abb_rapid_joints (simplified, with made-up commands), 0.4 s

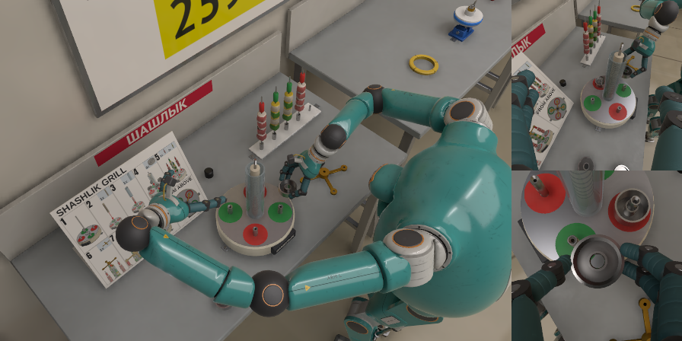R joints 68 33 -55 119 -130 86 -49, 426 40 144, 36 36 -86, 72 -69 1, 50, tips 0 -34 145, 12 33 146, -12 33 147. L joints 79 69 -34 48 -45 103 -163, 545 334 407, 6 -88 -47, -100 -7 0, 126, tips 0 75 145, 12 -74 147, -12 -74 147. Torso joints 473. Base. Camera 91 804 1334, 31 -51 -80, -86 -51 0
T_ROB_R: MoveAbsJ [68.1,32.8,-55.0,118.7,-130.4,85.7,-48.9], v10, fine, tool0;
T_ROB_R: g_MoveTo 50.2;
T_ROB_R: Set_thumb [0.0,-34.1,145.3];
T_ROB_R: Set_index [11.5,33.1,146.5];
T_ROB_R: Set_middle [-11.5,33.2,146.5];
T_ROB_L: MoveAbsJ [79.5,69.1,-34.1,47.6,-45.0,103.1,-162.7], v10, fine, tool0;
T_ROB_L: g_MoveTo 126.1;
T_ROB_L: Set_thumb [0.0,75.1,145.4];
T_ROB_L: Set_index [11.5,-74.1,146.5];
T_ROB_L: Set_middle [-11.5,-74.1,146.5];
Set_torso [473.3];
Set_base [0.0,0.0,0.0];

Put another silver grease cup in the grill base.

T_ROB_R: MoveAbsJ [70.6,25.2,-58.0,113.0,-133.6,85.8,-45.8], v150, fine, tool0;
T_ROB_R: g_MoveTo 35.2;
T_ROB_R: Set_thumb [0.0,-20.4,142.4];
T_ROB_R: Set_index [11.5,22.3,144.5];
T_ROB_R: Set_middle [-11.5,22.5,144.6];
T_ROB_L: MoveAbsJ [79.4,69.1,-34.1,47.7,-45.0,103.0,-162.7], v10, fine, tool0;
